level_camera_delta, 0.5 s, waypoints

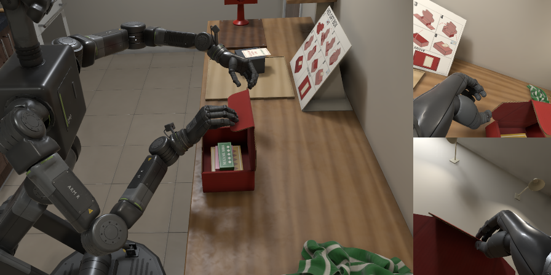R 36 677 1038, 97 15 18, 15 -99 1, 3, tips 15 40 125, 21 56 126, 4 58 126, -14 58 124, -27 54 109. L 93 700 1292, 12 47 -88, -98 -7 -17, 30, tips 15 -25 124, 21 -69 125, 4 -70 125, -13 -70 121, -27 -72 109. Base. Camera 1746, -3 58 81, 100 5 0

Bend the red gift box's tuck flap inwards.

R489491500500500519518t500488500i500511499m500512500r500512498l499513500 L500500500500500500501t500500500i501499500m500500500r500500500l500500500 B500500500
